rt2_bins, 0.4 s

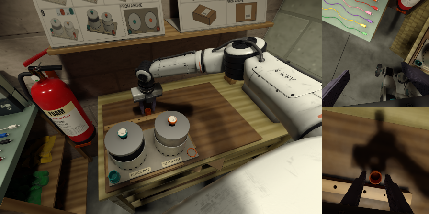R 592 -180 806, 17 -2 -99, -11 -99 0, 45. L 350 360 1158, 0 0 -100, 42 -91 0, 128. Base. Head -26 47. Camera 142 -35 1329, 61 -30 -73, -44 -90 0

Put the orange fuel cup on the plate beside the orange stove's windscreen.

0 128 128 122 128 128 128 165 128 128 128 128 128 128 0 128 128 128 128 128
